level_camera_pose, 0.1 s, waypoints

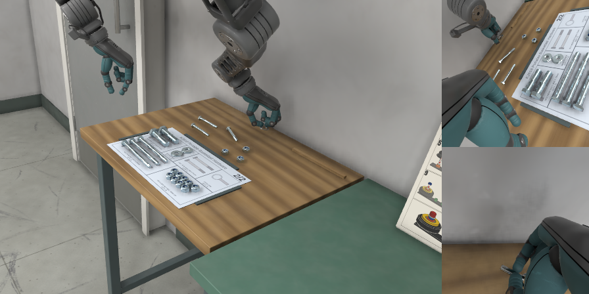R 158 541 1175, 6 100 1, 100 -6 -4, 0, tips 18 36 106, 19 53 108, 6 43 66, -10 41 58. L -265 439 1163, -10 100 0, -99 -10 -6, 4, tips 15 -33 124, 16 -61 126, 6 -44 74, -10 -40 66. Base. Camera 568, 3 46 89, 100 -5 0
R539635544506600501600494496000t500500500i500500500m500500500r500500500 L434610541490600500401490494004t500500500i500500500m500500500r500500500 B500500500

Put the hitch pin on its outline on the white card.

R539635542505600500599495487000t500505498i501494496m500500498r500500498 Li500501500m500501500r500499499
